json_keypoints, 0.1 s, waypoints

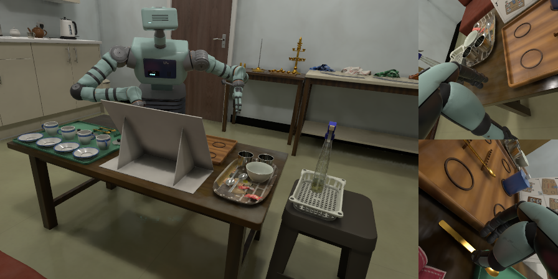R 464 -63 39, 14 -8 -99, 69 73 4, 22, tips 13 22 104, 18 57 106, 3 56 105. L 450 420 165, 0 0 -100, -100 0 0, 81, tips 13 11 103, 18 -89 104, 3 -89 105. Base. Camera 1774 108 497, -92 12 -36, 11 99 6
{"right": {"points": [446.6, -53.6, 157.3, 449.3, -78.2, 38.0, 478.2, -47.6, 39.8], "thumb": [12.6, 21.9, 104.1], "index": [17.6, 57.0, 105.5], "middle": [3.0, 56.3, 105.1]}, "left": {"points": [450.5, 419.7, 284.8, 399.8, 420.0, 164.9, 500.4, 419.7, 164.6], "thumb": [12.6, 10.7, 103.1], "index": [17.8, -89.3, 104.2], "middle": [3.4, -89.4, 105.4]}, "base": [0.0, 0.0, 0.000]}

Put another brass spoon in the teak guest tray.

{"right": {"points": [444.8, -53.6, 147.0, 450.3, -79.4, 28.1, 479.4, -48.9, 30.3], "thumb": [12.5, 22.3, 104.2], "index": [17.7, 56.3, 105.9], "middle": [3.0, 56.4, 105.1]}, "left": {"points": [449.7, 419.1, 284.5, 399.9, 419.9, 164.3, 500.5, 419.6, 164.7], "thumb": [12.5, 10.1, 103.2], "index": [17.7, -88.7, 104.3], "middle": [3.4, -89.5, 105.3]}}
